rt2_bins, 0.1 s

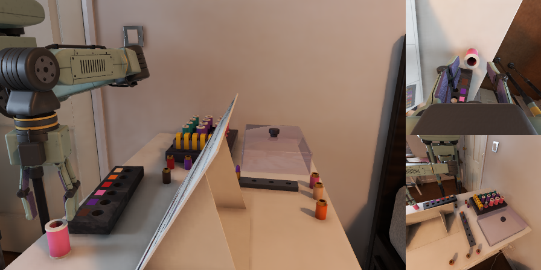R 565 -362 96, 0 0 -100, -95 -30 0, 58. Base. Camera 925 -797 377, -18 94 -28, 98 18 -1

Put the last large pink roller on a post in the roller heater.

0 130 128 124 129 130 128 132 128 128 128
